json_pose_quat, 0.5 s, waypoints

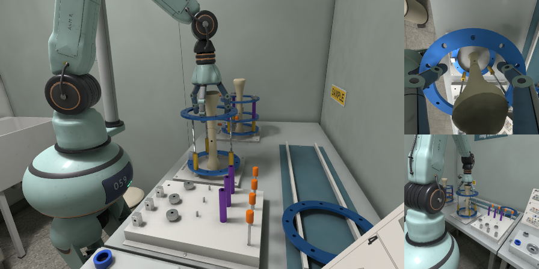R 370 135 182, 0 1 -100, 87 -50 0, 105, tips 0 -58 147, 54 31 151, -53 31 150. Base. Camera 560 -535 349, -29 90 -33, 96 29 -6
{"arm": {"position": [0.370, 0.135, 0.182], "rotation": [0.003, -0.865, -0.502, -0.003], "gripper": 0.105, "thumb": [0.000, -0.058, 0.147], "index": [0.054, 0.031, 0.151], "middle": [-0.053, 0.031, 0.150]}, "base": [0.000, 0.000, 0.000]}

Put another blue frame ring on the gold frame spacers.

{"arm": {"position": [0.370, 0.136, 0.180], "gripper": 0.109, "thumb": [0.000, -0.059, 0.146], "index": [0.054, 0.031, 0.146], "middle": [-0.053, 0.030, 0.146]}}
